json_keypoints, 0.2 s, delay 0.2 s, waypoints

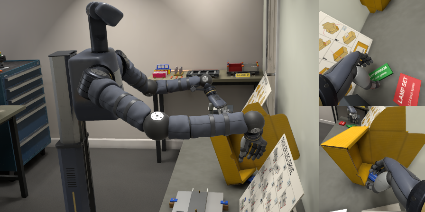R 614 -264 129, -28 17 -94, 51 86 0, 32, tips 15 24 124, 21 70 125, 4 71 125, -13 73 121, -27 75 109. L 548 380 60, 0 0 -100, -60 80 0, 64, tips 15 -7 124, 21 -86 125, 4 -86 126, -12 -87 122, -27 -89 109. Base. Camera 447 -1646 736, -9 96 -28, 100 8 -6
{"right": {"points": [647.6, -284.1, 242.7, 600.5, -286.2, 129.4, 627.0, -242.0, 129.3], "thumb": [15.3, 24.3, 123.9], "index": [21.0, 70.1, 125.3], "middle": [3.9, 71.5, 124.9], "ring": [-12.9, 73.0, 121.5], "little": [-27.1, 75.3, 109.0]}, "left": {"points": [548.3, 380.3, 179.8, 523.2, 413.8, 59.7, 573.4, 346.4, 59.8], "thumb": [15.1, -7.3, 124.5], "index": [20.7, -86.4, 125.2], "middle": [4.3, -86.3, 125.5], "ring": [-12.4, -86.7, 121.5], "little": [-27.2, -88.7, 109.3]}, "base": [0.0, 0.0, 0.000]}

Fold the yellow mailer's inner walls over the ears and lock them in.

{"right": {"points": [641.7, -289.2, 249.3, 589.3, -292.1, 137.7, 617.4, -243.0, 137.7], "thumb": [15.3, 20.8, 124.6], "index": [20.6, 72.4, 125.8], "middle": [3.8, 72.1, 125.4], "ring": [-13.0, 72.9, 121.5], "little": [-27.2, 75.1, 109.0]}, "left": {"points": [548.7, 380.0, 179.5, 523.7, 414.0, 59.4, 574.2, 346.1, 59.6], "thumb": [15.2, -7.4, 124.5], "middle": [4.3, -87.0, 125.7], "ring": [-12.4, -86.9, 121.5]}, "base": [-0.2, 0.0, 0.000]}
